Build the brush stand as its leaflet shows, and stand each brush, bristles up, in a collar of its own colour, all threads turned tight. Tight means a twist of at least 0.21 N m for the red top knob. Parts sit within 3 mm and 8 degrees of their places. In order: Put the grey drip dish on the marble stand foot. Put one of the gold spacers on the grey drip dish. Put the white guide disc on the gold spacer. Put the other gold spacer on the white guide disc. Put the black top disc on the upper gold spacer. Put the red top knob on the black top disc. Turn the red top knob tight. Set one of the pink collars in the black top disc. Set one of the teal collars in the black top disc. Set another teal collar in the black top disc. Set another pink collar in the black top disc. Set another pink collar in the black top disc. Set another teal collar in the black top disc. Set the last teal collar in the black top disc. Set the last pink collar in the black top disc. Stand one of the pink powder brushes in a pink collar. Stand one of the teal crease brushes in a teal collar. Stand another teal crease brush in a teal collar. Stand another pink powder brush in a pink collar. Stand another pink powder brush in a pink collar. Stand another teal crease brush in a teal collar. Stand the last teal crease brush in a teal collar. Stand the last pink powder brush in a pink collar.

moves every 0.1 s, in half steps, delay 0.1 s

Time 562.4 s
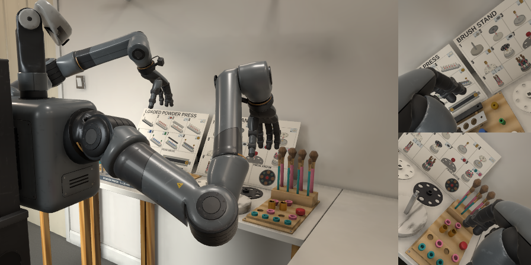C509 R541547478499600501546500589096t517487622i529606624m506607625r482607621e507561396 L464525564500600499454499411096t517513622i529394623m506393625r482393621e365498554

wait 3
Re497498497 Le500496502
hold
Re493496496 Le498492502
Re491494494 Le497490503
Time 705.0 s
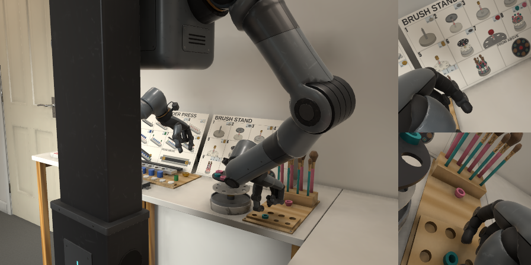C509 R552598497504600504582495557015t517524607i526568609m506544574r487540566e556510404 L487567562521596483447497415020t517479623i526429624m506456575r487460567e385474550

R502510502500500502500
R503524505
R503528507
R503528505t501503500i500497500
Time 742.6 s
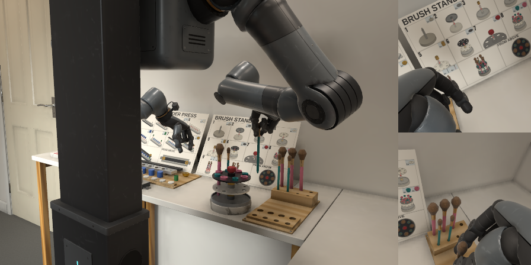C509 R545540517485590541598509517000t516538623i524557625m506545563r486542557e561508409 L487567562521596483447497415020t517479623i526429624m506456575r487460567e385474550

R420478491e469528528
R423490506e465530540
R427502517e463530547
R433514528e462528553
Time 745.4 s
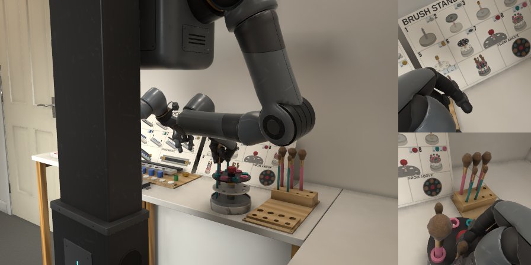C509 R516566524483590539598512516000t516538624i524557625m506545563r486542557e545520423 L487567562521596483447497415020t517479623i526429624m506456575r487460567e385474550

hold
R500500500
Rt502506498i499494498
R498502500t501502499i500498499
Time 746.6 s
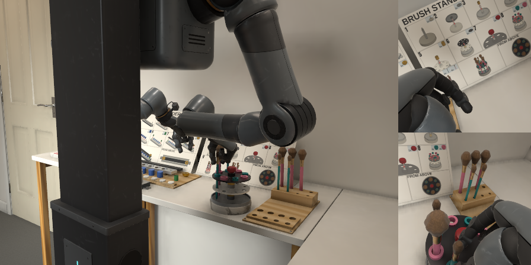C509 R516566522483590539598512516007t516530624i525564625m506544567r487541560e545520422 L487567562521596483447497415020t517479623i526429624m506456575r487460567e385474550

R549494470t501498500i500501500m500500506r500499505e535478460
R571498485502498500500t500497500i500503500r500500504e546472469
R590504501502498498500t500497500m500499504e548468478
R597508506e545468483
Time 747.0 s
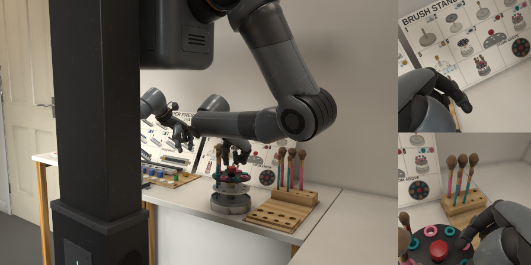C509 R526565517482590539598512517010t517528624i525565625m506544573r487540565e552515414 L487567561521596483447497415020t517479623i526429624m506456575r487460567e385474550

R597506506m500500501e542468485
R596506510500498498500e539468490
R595506514e535470497
R594506518500500498500e532474503
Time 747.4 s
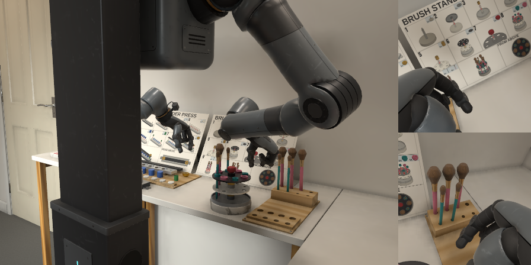C509 R550567519483590539598511518012t517526624i525567625m506544575r487540567e562508410 L487567562521596483447497415020t517479623i526429624m506456575r487460567e385474550

R593506522500500498500e529478508
R592506528e526480514
R591506532500498498500e524482522
R591506536e521486527
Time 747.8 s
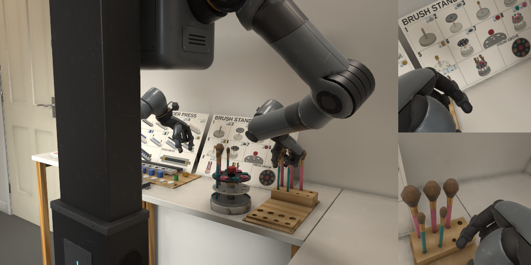C509 R571569524483590539598510519012t517526624i525567625m506544575r487540567e568503412 L487567562521596483447497415020t517479623i526429624m506456575r487460567e385474550

R588506537502500498500e518488532
R582506536502500498500e515490534
R574506534500498498500e513492535
R558504527e510494529
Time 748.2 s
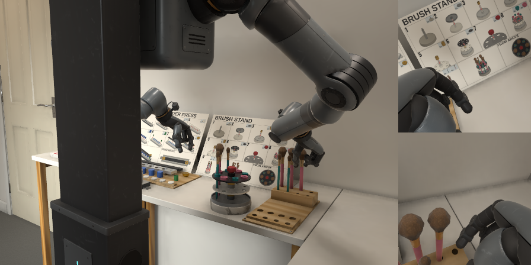C509 R588570532484590540598509520012t517526624i525567625m506544575r487540567e573500419 L487567562521596483447497415020t517479623i526429624m506456575r487460567e385474550

R539500517500500498500e506496520
R519500508e502498509
hold
hold
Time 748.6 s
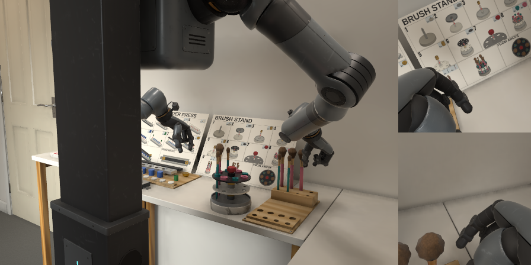C509 R597571536484590540598508521012t517526624i525567625m506544575r487540567e574499424 L487567562521596483447497415020t517479623i526429624m506456575r487460567e385474550

hold
R492504509500500498500
R484506519499500496500
R481506522499500496500
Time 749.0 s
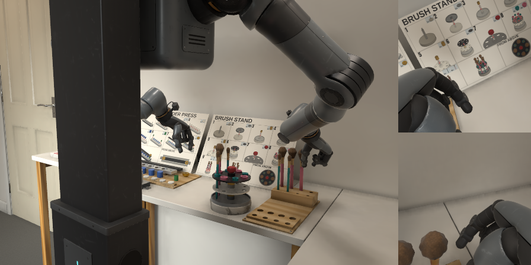C509 R596572537485591540598507520012t517526624i525567625m506544575r487540567e574500425 L487567562521596483447497415020t517479623i526429624m506456575r487460567e385474550

R482504525t500503500i500497500
R485502521t500505500i499495500
R488500518t500505500
R494500511t500505500i499495500
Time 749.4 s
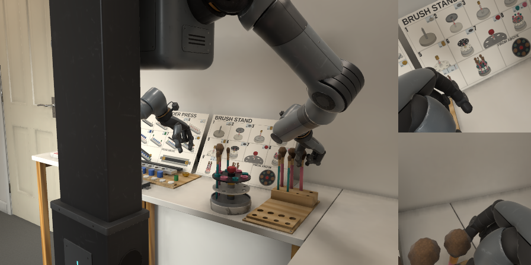C509 R592572542487591539598505520007t517530624i525563625m506544575r487540567e572502429 L487567562521596483447497415020t517479623i526429624m506456575r487460567e385474550

Rt500504500i499495500
Rt500504500i499495500
Rt500504500i499494500
Rt501503499i500496499
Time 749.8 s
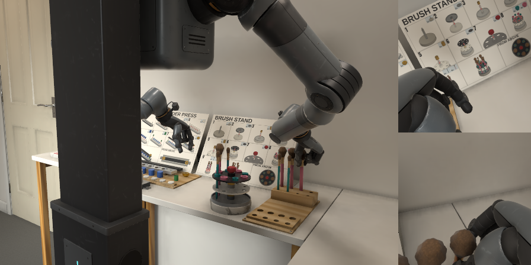C509 R592572543487591539598505520002t517533624i525559626m506544575r487540567e571503431 L487567562521596483447497415020t517479623i526429624m506456575r487460567e385474550

Rt501507498i499493497m500500497r500500498
Rt501508497i499493496r500500497
Rt501510498i499491497m500500497
R500498500t502509498m500500497r500500497
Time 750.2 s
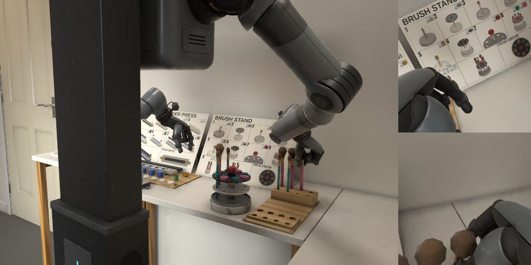C509 R592572543487591539598505520000t516534623i524558625m506544572r487540564e571503431 L487567562521596483447497415020t517479623i526429624m506456575r487460567e385474550

R500484500m500500497r500500497
R502466498m500500497
R503448497502500502500m500500497r500500497e521476486
R500436492501500504500
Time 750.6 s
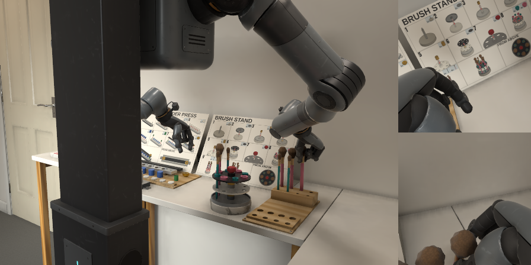C509 R592567543486591540598506520000t516535624i524558625m506544569r487540561e572502430 L487567562521596483447497415020t517479623i526429624m506456575r487460567e385474550

R485432474m500500497r500501497
R468430456
R458428448m500500497r500501498e516470446
R454428449
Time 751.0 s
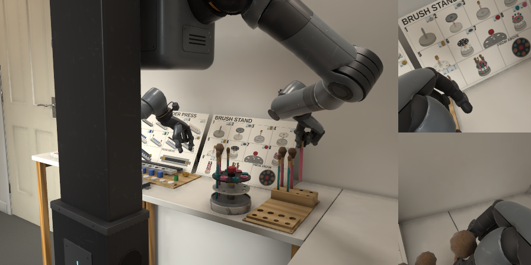C509 R589554538485590540598507520000t516535624i524558625m506544566r487541558e576496422 L487567562521596483447497415020t517479623i526429624m506456575r487460567e385474550

R447438454
R439452462m500501499r500501499
R426468472e495502485
R415480478e490514498
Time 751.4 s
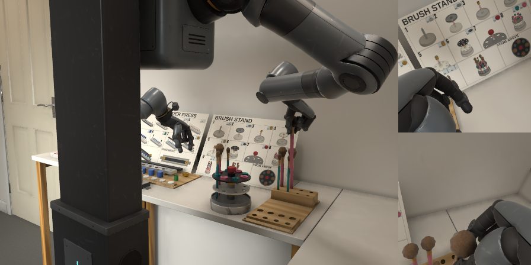C509 R575540526485590540598507520000t516535624i524558625m506545564r487542557e578491413 L487567562521596483447497415020t517479623i526429624m506456575r487460567e385474550

R406490488e483528513
R404500500e478540528
R407506515e474546546
R410510528e469546557
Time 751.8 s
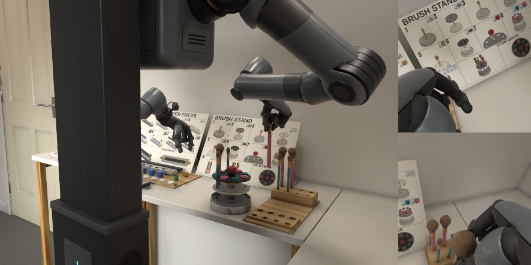C509 R555538525485590540598507520000t516535624i524558625m506545563r486543556e574497415 L487567562521596483447497415020t517479623i526429624m506456575r487460567e385474550

R418512540e465542566
R429514546e465536568
R445512537e472526555
R466506525t504508497i499490496
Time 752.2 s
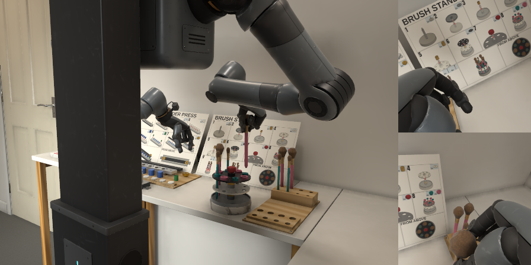C509 R538541533485590540598507520000t516535624i524558625m506545563r486543556e567506429 L487567562521596483447497415020t517479623i526429624m506456575r487460567e385474550

R483504513
hold
hold
hold
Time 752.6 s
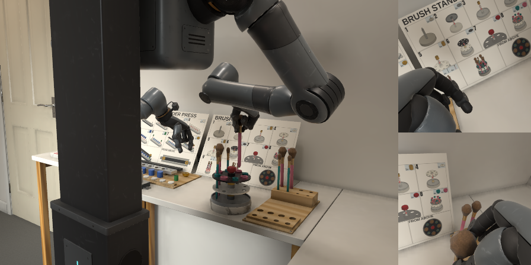C509 R535541536485590540598507520001t517534623i524557625m506545563r486543556e564509434 L487567562521596483447497415020t517479623i526429624m506456575r487460567e385474550

R500506500499500504500
R498514500499500506500
R500522498
R500530498
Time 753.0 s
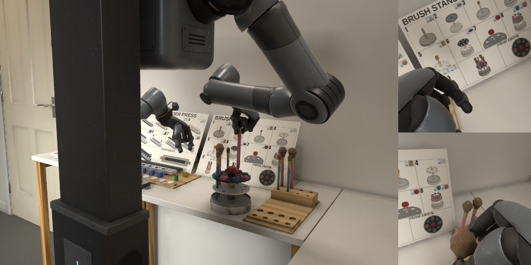C509 R534544536483590540597510520001t517534623i524557625m506545563r486543556e564509434 L487567562521596483447497415020t517479623i526429624m506456575r487460567e385474550

R500540500
R500550500e497504497
R500550500e498502498
R502544500
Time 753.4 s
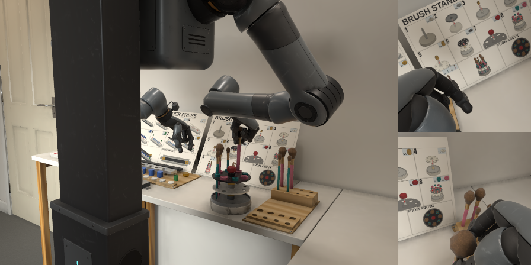C509 R534552536483590540597510520001t517534623i524557625m506545563r486543556e563510432 L487567562521596483447497415020t517479623i526429624m506456575r487460567e385474550

R500546498
R500546498
R500538500
R500530500
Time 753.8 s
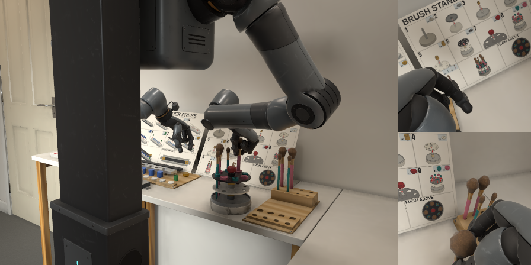C509 R535563536483590540597510520001t517534623i524557625m506545563r486543556e561511432 L487567562521596483447497415020t517479623i526429624m506456575r487460567e385474550

R498518500
hold
hold
hold
R503500503t501505499i499496499
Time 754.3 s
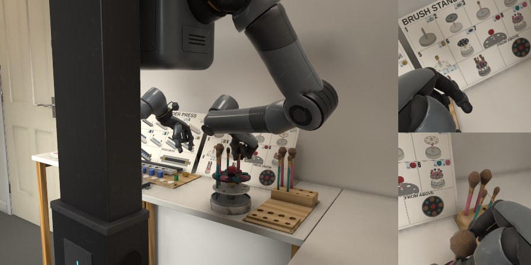C509 R535566536483590540597510520001t517534623i524557625m506545563r486543556e560512431 L487567562521596483447497415020t517479623i526429624m506456575r487460567e385474550

Rt500501500i500499500
R502500502t500499500i500501500
Rt500498500i500501500
Rt500498500i500502500
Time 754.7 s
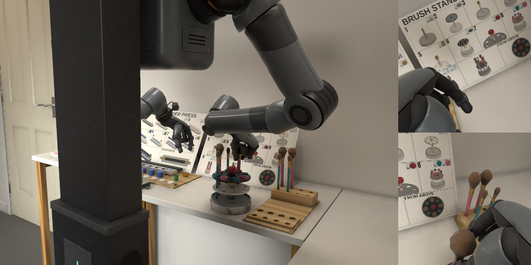C509 R535566537483590540597510520003t516532624i525558625m506545563r486543556e560512432 L487567562521596483447497415020t517479623i526429624m506456575r487460567e385474550

R500500498t500497500i500503500e506496501
R507498485t501494500i501507500m500499504r500499504e512492490
R518496471t500499500i500502500m500500506r500498506
R541494462500492500500t500496500i500505500m500500506r500498508
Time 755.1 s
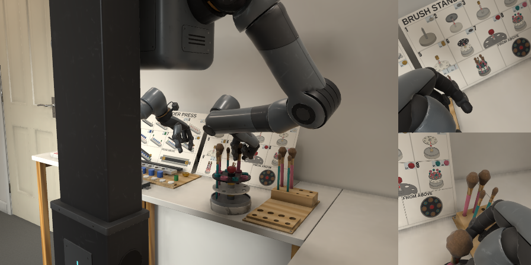C509 R536566535483590540597510520009t517528624i525563625m506544565r487542558e561511431 L487567562521596483447497415020t517479623i526429624m506456575r487460567e385474550

R562490460500480500500t500498500m500500506
R585494467500468500500m500500505r500500504e564432442
R599500476500460500500m500499504e568416449
R605500486500458500500e559414462
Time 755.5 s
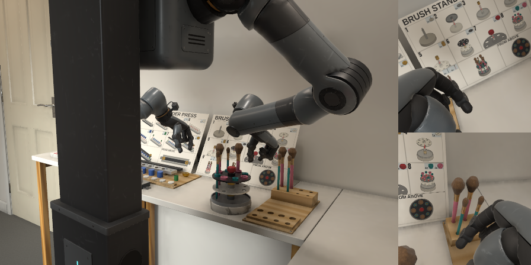C509 R551565527476590536592509537013t517526624i525566625m506544573r487540565e571502419 L487567562521596483447497415020t517479623i526429624m506456575r487460567e385474550

R607500496500456500500m500500502r500500501e550420478
R605500508502456500500m500500501e543428501
R602500520502456500500e538434523
R600500530500456500500e536436551
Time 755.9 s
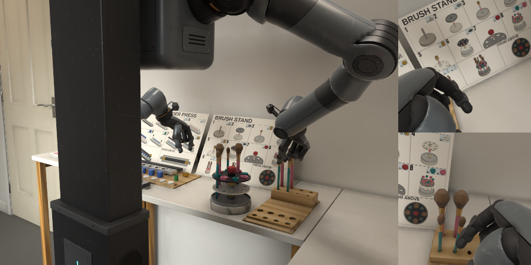C509 R574566526466590526575509566013t517526624i525567625m506544575r487540567e582485414 L487567562521596483447497415020t517479623i526429624m506456575r487460567e385474550

R594500537500458500500e536428579
R572500538502466498500e528432590
R547504537502472498500e515440591
R528508533500474500500
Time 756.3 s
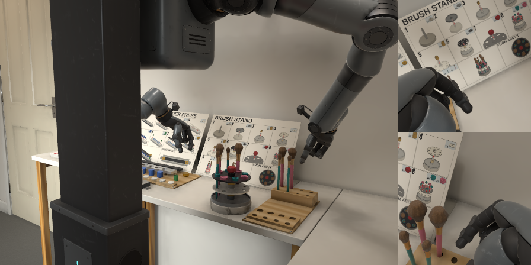C509 R590566532461591516555509583013t517526624i525567625m506544575r487540567e590470429 L487567562521596483447497415020t517479623i526429624m506456575r487460567e385474550

R524510540500474500500
R521516554500470498500
R514518560498468498500e452508617
R500516549498474498500e460534571
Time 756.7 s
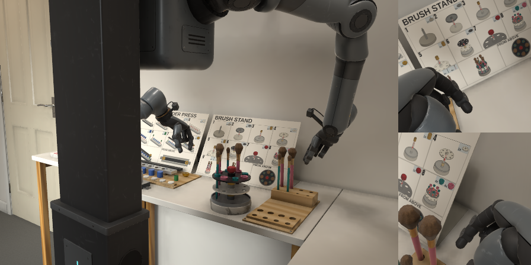C509 R597569543459591507533508594013t517526624i525567625m506544575r487540567e587461456 L487567561521596484447497415020t517479623i526429624m506456575r487460567e385474550

R493514531500484498500e474536533
hold
R498502498500498500500
hold
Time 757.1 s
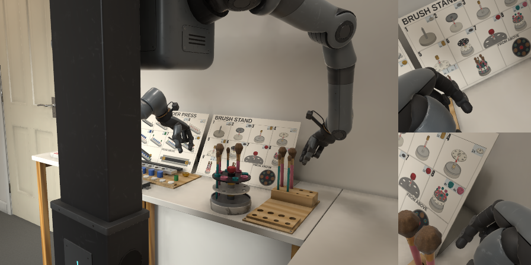C509 R597571549459591502523508597013t517526624i525567625m506544575r487540567e581467466 L487567562521596483447497415020t517479623i526429624m506456575r487460567e385474550

hold
R487504501498502498500
R473506502495502495500e508496490
R465504503495500495500e506494491
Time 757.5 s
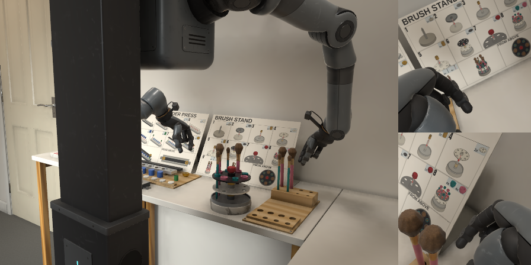C509 R594572549460592501523509597013t517526624i525567625m506544575r487540567e581466466 L487567562521596483447497415020t517479623i526429624m506456575r487460567e385474550

R467504499497500495500t500503500i499495500e505492495
R469502502t500505500i499493500
R475502501t500505500i499493499
R488500499t500505500i499493499
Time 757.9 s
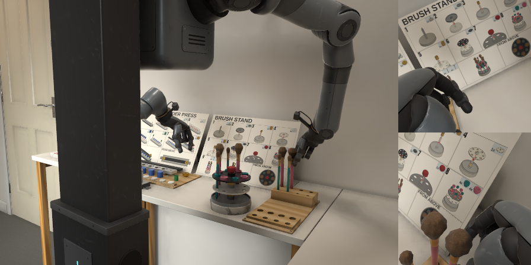C509 R588573549463593499524510597009t517528624i525563626m506544575r487540567e583465465 L487567561521596483447497415020t517479623i526429624m506456575r487460567e385474550

Rt500504500i499494500
Rt500504500
Rt501502499i500498499
Rt501506498i500495497m500500498r500500498
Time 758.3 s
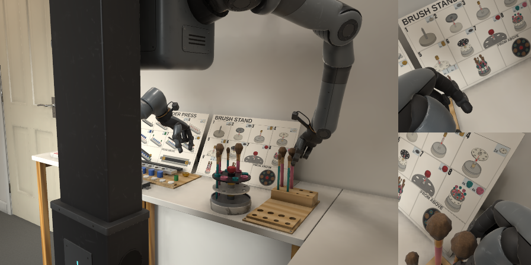C509 R587573549463593499524510597002t516532624i524557626m506544575r487540567e583465464 L487567562521596483447497415020t517479623i526429624m506456575r487460567e385474550

Rt501508497i499493496m500500497r500500497
Rt501507498
Rt501507498i499492497m500500497r500500497
R500496500m500500497r500500497
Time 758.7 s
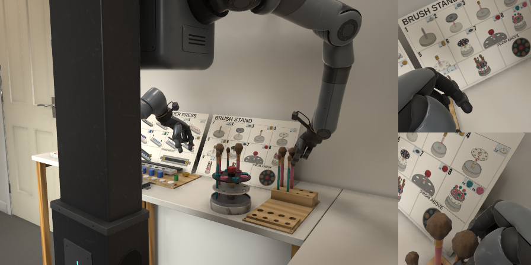C509 R587573549463593499524510597000t516534623i524557624m506544572r487540564e583465464 L487567562521596483447497415020t517479623i526429624m506456575r487460567e385474550

R500482498502500500500m500500497
R503464497503500503500m500500497r500500497
R508446493505502505500
R511434488505506505500m500500497r500500497
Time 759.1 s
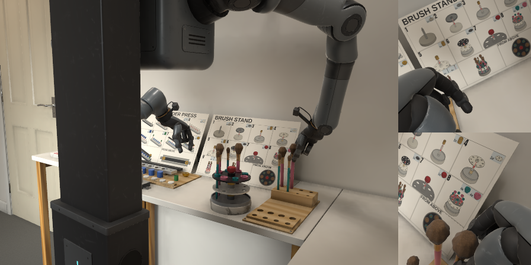C509 R587568548461592501524509597000t516534623i524557624m506544568r487541560e584462462 L487567562521596483447497415020t517479623i526429624m506456575r487460567e385474550

R516424473501518504500
R517416461500528502500m500500497r500501498
R514410454502534500500
R507416450500536502500
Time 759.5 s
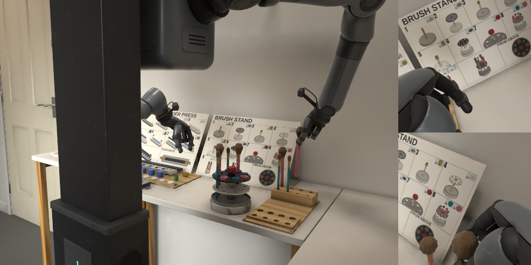C509 R590550542460591509539508592000t516534623i524557624m506544565r487541558e590449450 L487567562521596483447497415020t517479623i526429624m506456575r487460567e385474550

R491432449500536502500t502507499m500501498r500501499
R471446453500534502500
R451466453500534502500
R430480454500536500500e495516440
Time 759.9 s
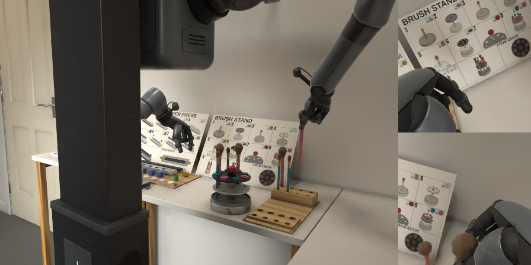C509 R587536531464591520563508578001t516533623i524557624m506545563r487542557e592444427 L487567562521596483447497415020t517479623i526429624m506456575r487460567e385474550

R416492453500536500500e497514458
R406498453500536500500
R401504458500536500500
R401510464500534502500
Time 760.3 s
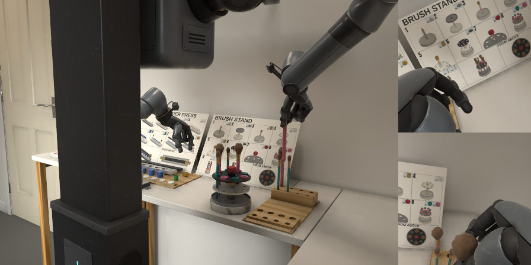C509 R568534522471591531582507557001t516533624i524557624m506545563r486542557e591448417 L487567562521596483447497415020t517479623i526429624m506456575r487460567e385474550

R400512470498534502500e502558546
R401514477498536500500e499570569
R397518482500536500500e487598579
R396520488500536500500e466632572
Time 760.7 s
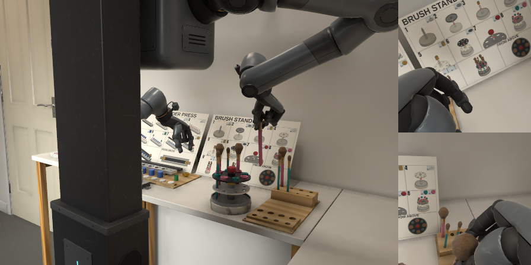C509 R546536516480590538594507533001t516533624i524557624m506545563r486542557e591460425 L487567562521596483447497415020t517479623i526429624m506456575r487460567e385474550

R399522493498534500500e438656560
R407522496498532500500e415656543
R429518499498526498500e418620527
R451510500500516498500e436576513
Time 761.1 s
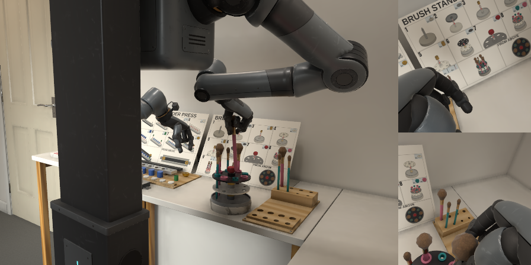C509 R528540515488590541599508511001t516533624i524557624m506545563r486542557e579492438 L487567562521596483447497415020t517479623i526429624m506456575r487460567e385474550

R476506499500508500500e465538503
hold
hold
Rt503507498r500501500
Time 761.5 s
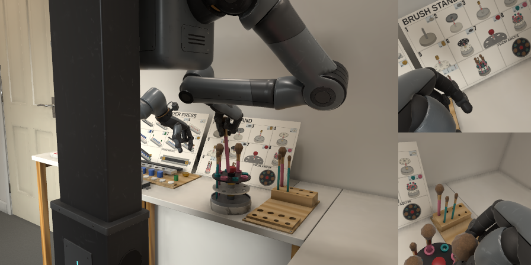C509 R521541515492590542600507503001t516533624i524557624m506545563r486542557e570502440 L487567562521596483447497415020t517479623i526429624m506456575r487460567e385474550

hold
hold
R500502502499500504500e497504493
R502502502497500505500e495510485
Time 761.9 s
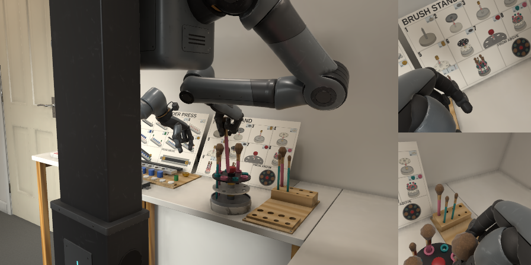C509 R521542515492590542600507503001t517533623i524557624m506545563r486543557e571502440 L487567562521596483447497415020t517479623i526429624m506456575r487460567e385474550

R502502500496500507500e492510482
R500502500496500507500e492510482
R502504500496500507500e492510482
R502504502496500507500e491510484
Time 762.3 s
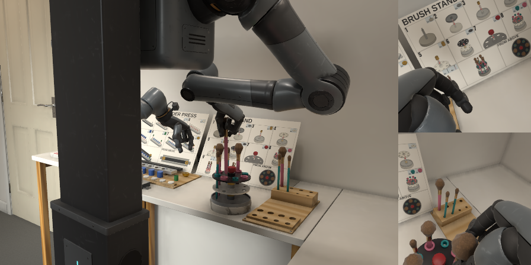C509 R521542515487591539599513503001t517533623i524557624m506545563r486543557e569504436 L487567562521596483447497415020t517479623i526429624m506456575r487460567e385474550

R500506502496500507500e491512484
R500510502499500506500e491512486
R502518500499500504500
R500528498
